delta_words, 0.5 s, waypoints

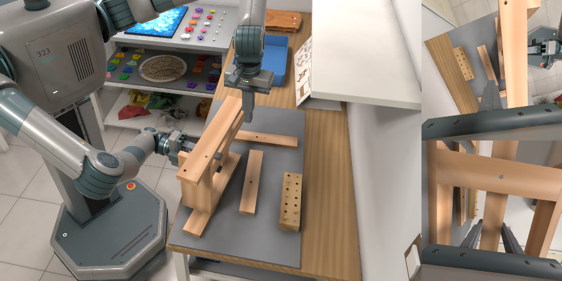R 15 869 769, 91 0 -41, 0 -100 0, 50. L 106 721 818, 6 100 1, -93 5 37, 0. Base. Camera 1818, -1 71 71, 100 1 0

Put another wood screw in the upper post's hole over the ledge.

R up 1 tipaway 0 close 10 L right 73 down 87 near 67 ccw 4 tipright 1 open 1 B500500500
